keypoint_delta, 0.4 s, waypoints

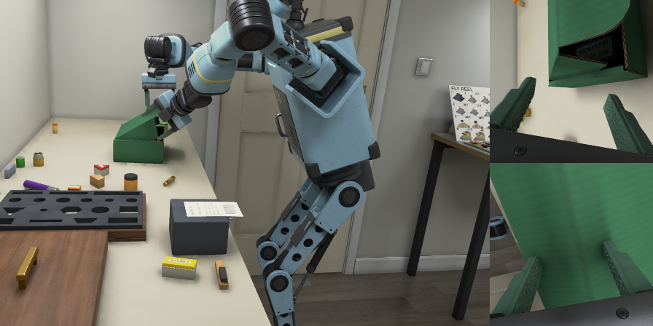R -267 279 1509, 6 100 1, -98 6 -16, 68. L -256 300 1346, -66 60 44, 62 78 -13, 75. Base. Camera 434, 2 28 96, 100 -9 0

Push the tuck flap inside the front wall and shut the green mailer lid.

R500500501495501497504500499 L473486511552529477503549470 B500500500
